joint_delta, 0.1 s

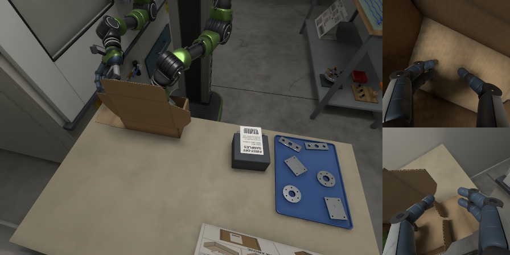R joints 1 -15 124 45 -49 82, 554 -180 965, 80 -9 -60, -29 -93 -24, 44, tips 0 -31 146, 12 30 146, -12 30 146. L joints -20 8 94 23 -72 124, 550 35 827, 16 12 -98, 34 -94 -6, 43, tips 0 31 146, 12 -29 147, -12 -30 146. Torso joints 637. Base. Camera 1015 299 1472, -55 -17 -82, -24 97 -4

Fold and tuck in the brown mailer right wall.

R500526478498497504501t500500499i500500500m500500500 L501495480506527486501i500500500m500500500 B500500500
